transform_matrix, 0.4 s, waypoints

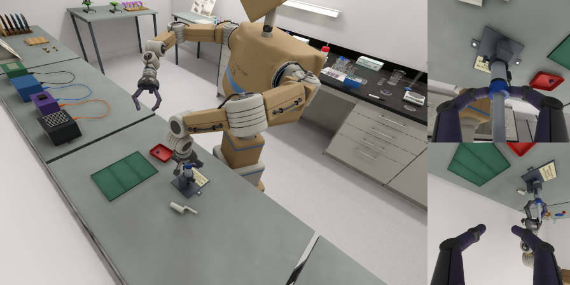R 503 -43 278, 26 83 -50, -95 30 0, 46, tips 0 -32 146, 0 31 146. L 379 195 130, -22 -30 -93, 81 -58 0, 26, tips 0 22 129, 0 -21 130. Base. Camera 541 752 808, -31 -66 -68, -93 35 9
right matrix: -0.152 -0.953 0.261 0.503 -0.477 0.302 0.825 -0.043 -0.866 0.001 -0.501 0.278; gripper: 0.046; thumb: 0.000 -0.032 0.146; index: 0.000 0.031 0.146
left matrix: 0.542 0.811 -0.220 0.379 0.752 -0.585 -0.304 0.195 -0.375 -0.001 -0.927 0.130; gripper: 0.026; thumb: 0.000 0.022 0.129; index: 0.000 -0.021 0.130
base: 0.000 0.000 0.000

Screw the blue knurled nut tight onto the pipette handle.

right matrix: -0.152 -0.953 0.261 0.503 -0.477 0.302 0.826 -0.043 -0.866 0.001 -0.500 0.279; thumb: 0.000 -0.031 0.146; index: 0.000 0.030 0.147
left matrix: 0.927 -0.061 -0.370 0.378 -0.057 -0.998 0.022 0.199 -0.370 0.000 -0.929 0.130; gripper: 0.011; thumb: 0.000 0.012 0.125; index: 0.000 -0.005 0.122
